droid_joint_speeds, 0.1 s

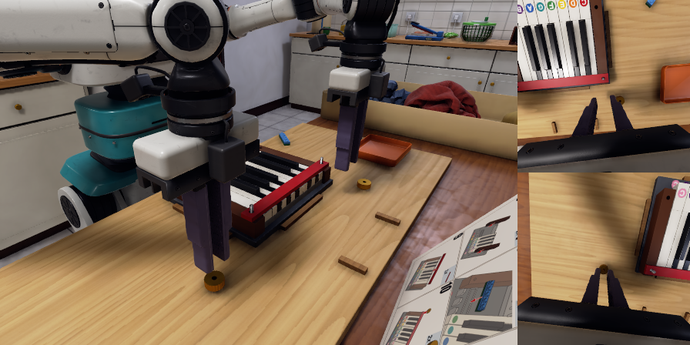R joints 102 40 -99 82 -81 90 -138, 532 -239 872, -1 0 -100, 1 100 0, 17. L joints 105 12 -104 62 109 -88 50, 562 78 892, 0 0 -100, -4 100 0, 31. Torso joints 256. Base. Camera 767 -443 1145, -55 70 -46, 79 62 0

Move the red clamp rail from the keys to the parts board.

[0.01, 0.00, 0.00, 0.00, 0.00, 0.01, 0.00, 0.87, 0.00, -0.21, 0.19, 0.06, -0.08, -0.10, -1.75, 0.76, -0.003, 0.000, 0.000, 0.00]
